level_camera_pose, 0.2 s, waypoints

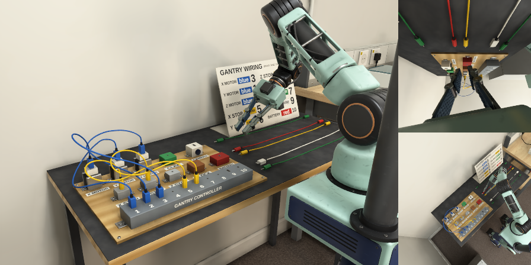R 148 412 1083, -62 61 -49, 72 20 -66, 21. Base. Camera 514, 0 37 93, 100 1 0
R537603521438561451572520434021 B500500500

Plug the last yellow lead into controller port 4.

R542611524436562454562505422021
